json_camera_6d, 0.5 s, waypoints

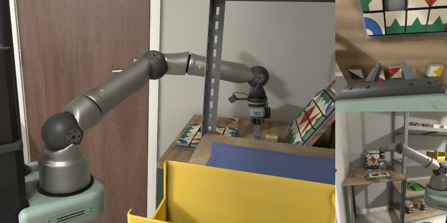R 324 96 1174, 6 97 24, 24 -24 94, 56. Base. Camera 443, 3 -96 -27
{"arm": {"position": [0.324, 0.096, 1.174], "rotation": [-0.968, -0.004, 0.251, 0.245, -0.242, 0.939], "gripper": 0.056}, "base": [0.000, 0.000, 0.000]}

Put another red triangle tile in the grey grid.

{"arm": {"position": [0.383, 0.109, 1.173], "rotation": [-0.973, -0.081, 0.216, 0.230, -0.251, 0.940], "gripper": 0.056}, "base": [0.000, 0.000, 0.000]}
